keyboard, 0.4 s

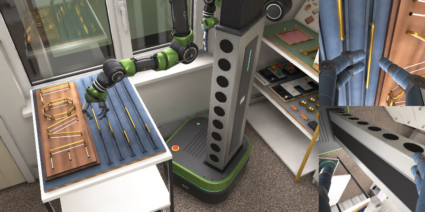R 265 843 1434, 34 71 -61, 72 -62 -32, 126, tips 0 -75 146, 12 74 147, -12 74 147. L -325 898 959, -19 98 -7, -91 -20 -36, 22, tips 0 20 145, 12 -19 146, -12 -19 147. Base. Camera 1754, -3 67 75, 100 5 0

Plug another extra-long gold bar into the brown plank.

L> a1 f11 w2 x10 thumb 0 -5 0 index 0 5 0 middle 0 5 0
